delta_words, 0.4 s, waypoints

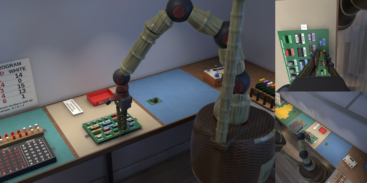R -86 948 1338, 0 100 0, 52 0 -86, 16. Base. Camera 990, -1 49 87, 100 1 0

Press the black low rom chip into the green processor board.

R right 4 up 23 away 3 cw 1 B500500500
